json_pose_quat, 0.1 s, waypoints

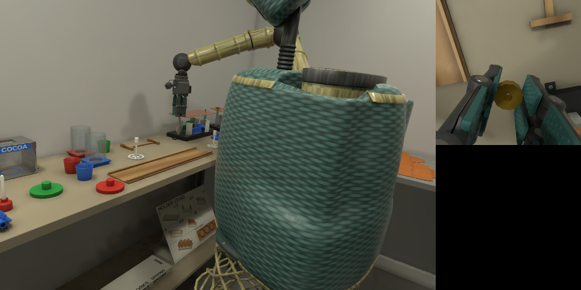R 709 -105 166, -1 0 -100, 98 -21 -1, 27. Base. Camera -460 670 404, 72 -64 -26, -64 -76 10
{"arm": {"position": [0.709, -0.105, 0.166], "rotation": [0.005, -0.777, -0.630, 0.003], "gripper": 0.027}, "base": [0.000, 0.000, 0.000]}

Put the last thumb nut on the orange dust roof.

{"arm": {"position": [0.753, -0.198, 0.194], "rotation": [0.003, -0.517, -0.856, 0.004], "gripper": 0.000}}
